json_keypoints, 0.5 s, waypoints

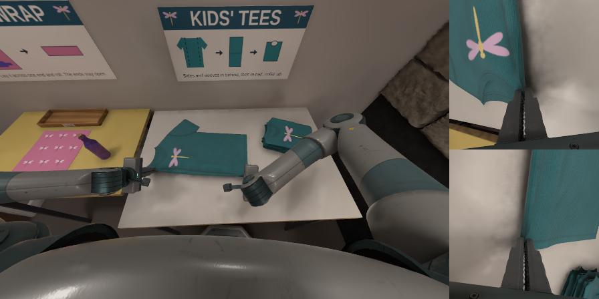R 413 -80 25, 55 -1 -84, 84 -1 55, 3. L 420 365 25, 55 -1 -84, -84 1 -55, 4. Base. Head 3 56. Camera 125 6 669, 56 3 -83, 5 -100 0
{"right": {"points": [347.8, -78.7, 125.6, 403.5, -79.4, 18.6, 423.1, -79.7, 31.4]}, "left": {"points": [354.7, 365.5, 126.0, 410.2, 365.0, 19.0, 430.0, 364.8, 31.9]}, "base": [0.0, 0.0, 0.000], "head": [0.052, 0.977]}

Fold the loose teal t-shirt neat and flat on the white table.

{"right": {"points": [341.0, -79.5, 118.5, 399.0, -80.0, 12.9, 416.4, -80.3, 24.5]}, "left": {"points": [347.8, 365.7, 119.2, 406.1, 365.3, 13.8, 423.7, 365.0, 25.6]}, "base": [-0.4, 0.0, 0.000]}
